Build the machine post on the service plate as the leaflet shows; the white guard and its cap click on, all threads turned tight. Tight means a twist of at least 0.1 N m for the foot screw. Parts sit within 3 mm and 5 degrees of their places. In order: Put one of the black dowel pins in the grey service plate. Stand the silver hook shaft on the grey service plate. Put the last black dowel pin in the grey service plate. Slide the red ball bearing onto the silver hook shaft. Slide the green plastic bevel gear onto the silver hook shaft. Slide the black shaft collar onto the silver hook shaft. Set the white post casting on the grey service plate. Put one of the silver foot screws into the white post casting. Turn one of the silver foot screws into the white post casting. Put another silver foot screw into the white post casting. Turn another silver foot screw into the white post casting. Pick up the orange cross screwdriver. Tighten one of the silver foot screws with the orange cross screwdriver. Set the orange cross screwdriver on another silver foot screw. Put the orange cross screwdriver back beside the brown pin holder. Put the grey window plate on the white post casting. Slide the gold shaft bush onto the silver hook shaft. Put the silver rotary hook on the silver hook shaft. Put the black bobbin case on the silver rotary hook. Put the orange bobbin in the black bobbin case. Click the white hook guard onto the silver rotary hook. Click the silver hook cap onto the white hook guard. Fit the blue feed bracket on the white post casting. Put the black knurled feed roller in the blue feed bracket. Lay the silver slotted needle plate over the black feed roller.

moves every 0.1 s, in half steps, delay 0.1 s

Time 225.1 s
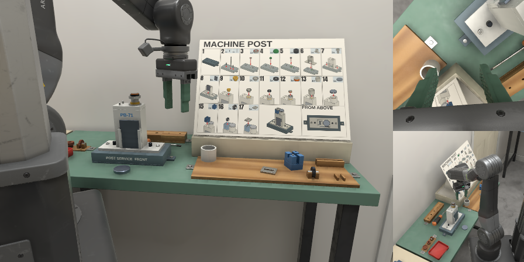C516 R493544431499600500424500564054e440430383

R573564488500470498500
R563558489500476498500
R541546493500484498500
R522534496
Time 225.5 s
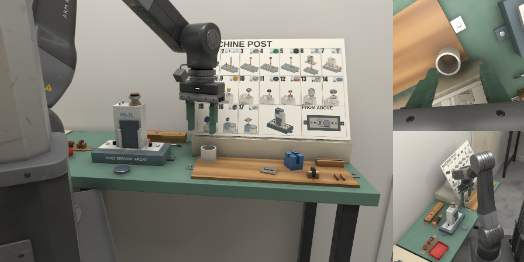C516 R508558428499600500412499547054e453435393

R508518499
hold
hold
hold
